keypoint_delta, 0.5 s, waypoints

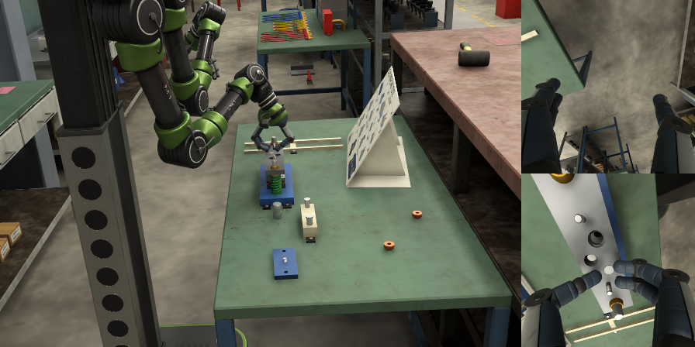R -10 708 1720, -8 100 1, -97 -8 23, 15, tips 0 -17 130, 12 15 131, -12 15 130. L -269 567 2188, -6 99 15, -91 -12 40, 126, tips 0 75 145, 12 -74 147, -12 -74 147. Base. Camera 822, -3 41 91, 100 6 0

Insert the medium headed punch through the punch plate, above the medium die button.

R543459432514502496489500502t500494500i500507500m500507500 L500500500 B499500500
